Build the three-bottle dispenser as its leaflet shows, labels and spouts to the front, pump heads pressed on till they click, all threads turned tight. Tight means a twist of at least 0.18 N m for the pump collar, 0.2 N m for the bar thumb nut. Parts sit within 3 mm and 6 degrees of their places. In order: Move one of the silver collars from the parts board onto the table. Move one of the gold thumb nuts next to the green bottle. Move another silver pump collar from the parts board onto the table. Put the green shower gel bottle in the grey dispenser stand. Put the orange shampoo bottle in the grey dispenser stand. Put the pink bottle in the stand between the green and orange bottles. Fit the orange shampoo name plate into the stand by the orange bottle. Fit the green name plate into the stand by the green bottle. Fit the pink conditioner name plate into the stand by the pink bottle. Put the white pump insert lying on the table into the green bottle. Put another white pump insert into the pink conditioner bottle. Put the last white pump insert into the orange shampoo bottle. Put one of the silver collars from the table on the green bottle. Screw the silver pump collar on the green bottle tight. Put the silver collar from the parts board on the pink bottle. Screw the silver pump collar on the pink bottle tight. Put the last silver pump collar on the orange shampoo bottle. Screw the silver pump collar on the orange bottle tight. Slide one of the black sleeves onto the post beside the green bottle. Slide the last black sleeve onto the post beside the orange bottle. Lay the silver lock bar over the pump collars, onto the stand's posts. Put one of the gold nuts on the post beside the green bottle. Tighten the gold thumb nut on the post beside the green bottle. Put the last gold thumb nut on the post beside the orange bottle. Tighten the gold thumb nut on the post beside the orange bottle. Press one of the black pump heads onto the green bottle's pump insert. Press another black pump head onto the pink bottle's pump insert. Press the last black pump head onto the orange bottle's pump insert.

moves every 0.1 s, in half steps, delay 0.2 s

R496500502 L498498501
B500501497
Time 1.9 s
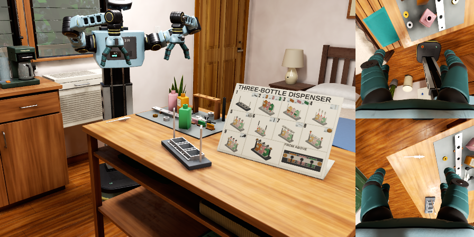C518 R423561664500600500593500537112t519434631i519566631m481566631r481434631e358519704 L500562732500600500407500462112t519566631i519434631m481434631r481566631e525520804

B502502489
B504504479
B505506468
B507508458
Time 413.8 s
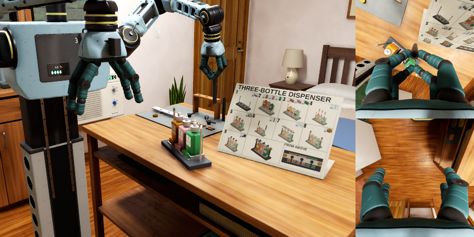C518 R466542407500600500574500567112t519434631i519566631m481566631r481434631e392500421 L535557559509598517591499458009t518511630i519487630m481494630r481504629e481489607

L441534360496492502500
L446540375496490502500
L459536408
L473528444
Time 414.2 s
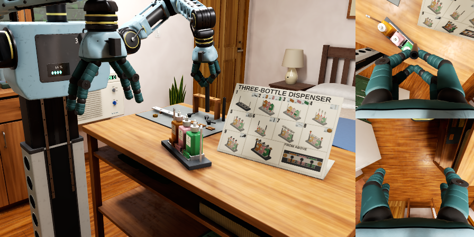C518 R466542407500600500574500567112t519434631i519566631m481566631r481434631e392500421 L526560535508598518592499461009t518511630i519487630m481494630r481504629e495489596

L484516474
L491508491
hold
L497500499496500502500
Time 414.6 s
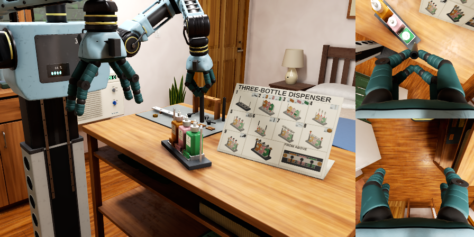C518 R466542407500600500574500567112t519434631i519566631m481566631r481434631e391500421 L521565523507598518593500464009t518511630i519487630m481494630r481504629e501487585

hold
hold
hold
L500500500501500502500i500527485
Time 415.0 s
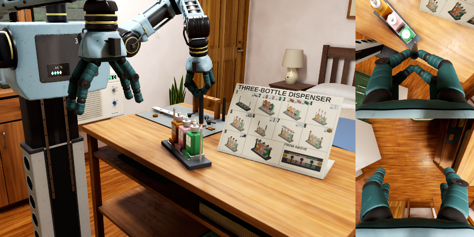C518 R466542407500600500574500567112t519434631i519566631m481566631r481434631e392500421 L520565523507598516593500464009t518511630i519487630m481494630r481504629e501488586

L503500501502500504500
L503502501
L503504501504500503500
L500504500
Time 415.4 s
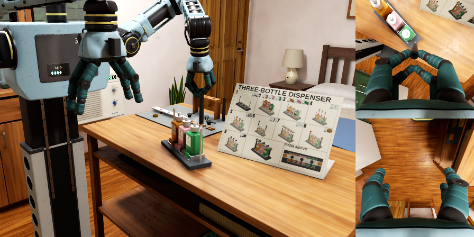C518 R466542407500600500574500567112t519434631i519566631m481566631r481434631e392500421 L521566523505598517593501464009t518511630i519487630m481494630r481504629e501488585

L498506501
L496506502
L496508502
L496506502
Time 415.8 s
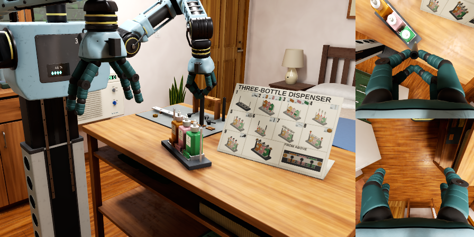C518 R466542407500600500574500567112t519434631i519566631m481566631r481434631e392500421 L521567523504598518593503464009t518511630i519487630m481494630r481504629e502488584

L498508501
L497506499
L497506499
L496506500
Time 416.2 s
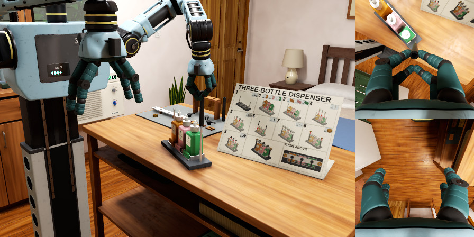C518 R466542407500600500574500567112t519434631i519566631m481566631r481434631e392500421 L521568523504598518593503464009t518511630i519487630m481494630r481504629e502488584

L496506502
L496506502
L496506502
hold
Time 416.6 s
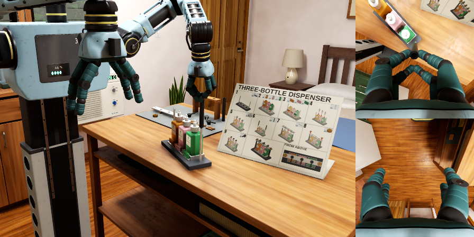C518 R466542407500600500574500567112t519434631i519566631m481566631r481434631e392500421 L521569523504598518593502464009t518511630i519487630m481494630r481504629e503488583

hold
hold
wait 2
L498516501
L498536501
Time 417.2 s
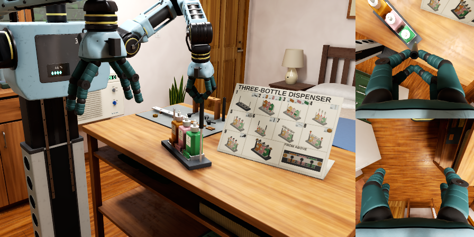C518 R466542407500600500574500567112t519434631i519566631m481566631r481434631e392500421 L521570523504598518593503464009t518511630i519487630m481494630r481504629e503489583

L498556501
L498570501
L497576499497500499500
L496580500
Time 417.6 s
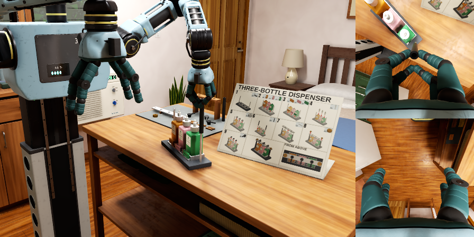C518 R466542407500600500574500567112t519434631i519566631m481566631r481434631e392500421 L521576523504598518593503464009t518511630i519487630m481494630r481504629e504489582

L496580500
L496578502
L496572500
L497566499
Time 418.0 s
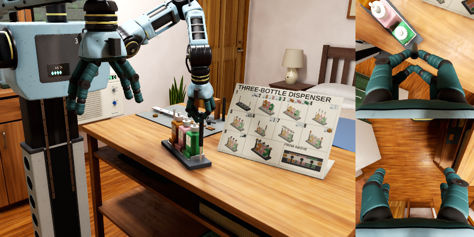C518 R466542407500600500574500567112t519434631i519566631m481566631r481434631e392500421 L521589523504598518593502465009t518511630i519487630m481494630r481504629e508492577

L497556499
L497548499t500484493i499528484
L497536499
L496526497
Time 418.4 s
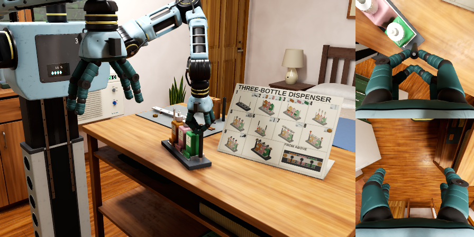C518 R466542407500600500574500567112t519434631i519566631m481566631r481434631e392500421 L521600523504598518594502465009t518511630i519487630m481494630r481504629e511496572

hold
hold
hold
hold
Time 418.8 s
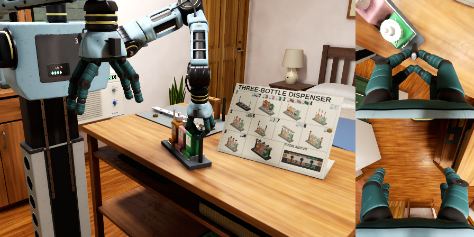C518 R466542407500600500574500567112t519434631i519566631m481566631r481434631e392500421 L521604523504598517594502465009t518511630i519487630m481494630r481504629e513498569

hold
L497498499
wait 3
Lt500490496i500518492m500515492r500485492
Lt500498500i500503499m500503499r500497499
Lt500502500i500498500m500498500r500502500
Lt500504500i500496500m500495500r500505500
Lt500508500i500493500m500489500r500512500
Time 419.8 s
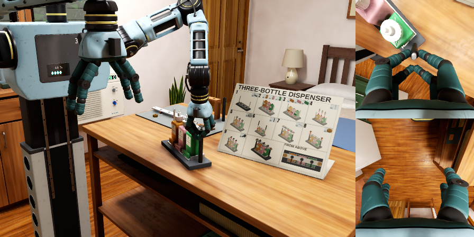C518 R466542407500600500574500567112t519434631i519566631m481566631r481434631e392500421 L521604523504598517593502465011t518512630i519486631m481492630r481505630e513498570

Lt500511501i500490500m500487501r500515501
Lt500506501i500494500r500513501
Li500498501
L498492501i500501500
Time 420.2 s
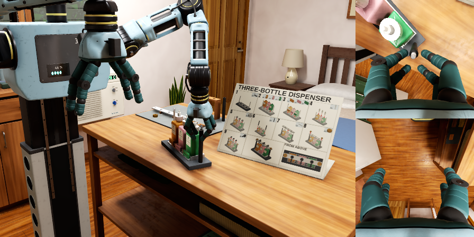C518 R466542407500600500574500567112t519434631i519566631m481566631r481434631e391500421 L521604523504598517593502464028t518522631i519478631m481482631r481516630e513498570

L497478499r500502500
L496460497m500499500
L495442498
L499432512
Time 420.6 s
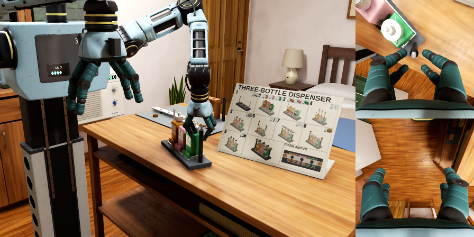C518 R466542407500600500574500567112t519434631i519566631m481566631r481434631e391500421 L521602523504598517593502464029t518522631i519477631m481478631r481522631e512497570

L509430538500502500500
L518434570500504500500
L524438598500506500500
L528440619502508499500e427476599
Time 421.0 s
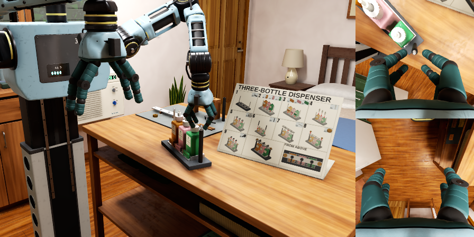C518 R466542407500600500574500567112t519434631i519566631m481566631r481434631e391500421 L522592525505599516593502464028t518522631i519478631m481478631r481522631e509494577

L531444633502508499500e410456583
L534446644502508499500
L536452652502506499500
L540458660502506499500
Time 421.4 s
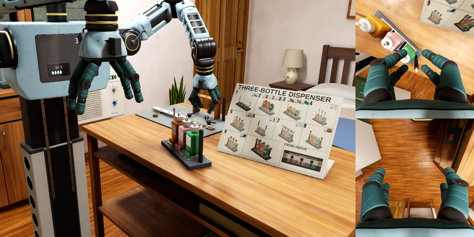C518 R466542407500600500574500567112t519434631i519566631m481566631r481434631e392500421 L528583544506599515592501460028t518522631i519478631m481478631r481522631e498491594

L540468664
L541474666502504499500
L541482666502506499500
L541490666504506498500
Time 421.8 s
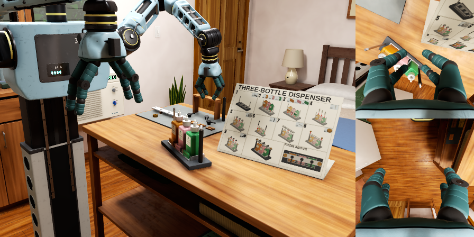C518 R466542407500600500574500567112t519434631i519566631m481566631r481434631e392500421 L534577568506599515590501457028t518522631i519478631m481478631r481522631e482485603

L540498664504506498500
L543504665504506498500
L543510665504506498500
L541518666504506498500
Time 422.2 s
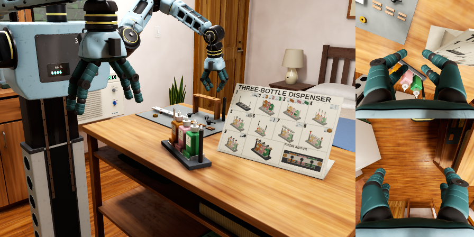C518 R466542407500600500574500567112t519434631i519566631m481566631r481434631e392500421 L542575593507599514589500454028t518522631i519478631m481478631r481522631e474485608

L540528664504506498500
L539536662504506498500
L540544660504506498500
L538552656503508496500
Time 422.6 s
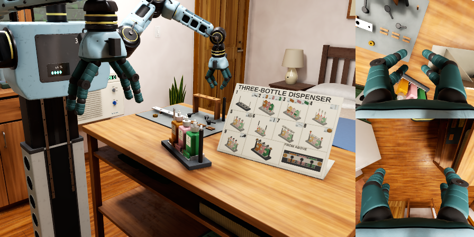C518 R466542407500600500574500567112t519434631i519566631m481566631r481434631e392500421 L549579619507599514587500451028t518522631i519478631m481478631r481522631e474491612

L538562652503508496500
L534564635503508496500
L525556604505506497500
L515540569
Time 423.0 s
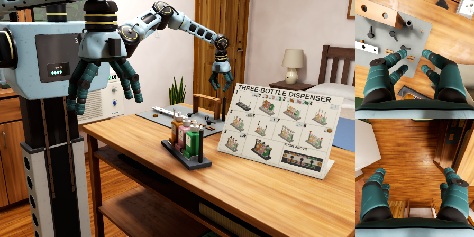C518 R466542407500600500574500567112t519434631i519566631m481566631r481434631e392500421 L556588643508599512585499448028t518522631i519478631m481478631r481522631e481503615

hold
L501506515504502498500
hold
hold
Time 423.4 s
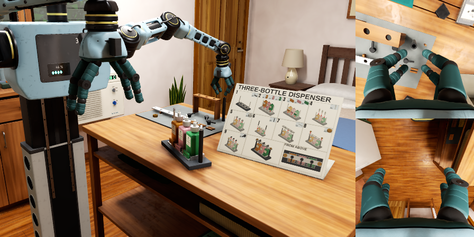C518 R466542407500600500574500567112t519434631i519566631m481566631r481434631e392500421 L559595654509599513584500446028t518522631i519478631m481478631r481522631e488514614

hold
hold
hold
L497516504502500499500
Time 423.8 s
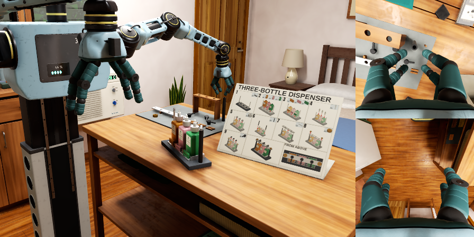C518 R466542407500600500574500567112t519434631i519566631m481566631r481434631e392500421 L559595654509599514584500446028t518522631i519478631m481478631r481522631e489514614

L498534505
L499552507
L501558506
L500550504502500499500
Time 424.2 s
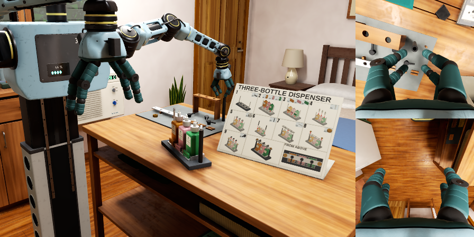C518 R466542407500600500574500567112t519434631i519566631m481566631r481434631e392500421 L559598655510598514584500446028t518522631i519478631m481478631r481522631e489515614

L499534503
L498518501
hold
hold
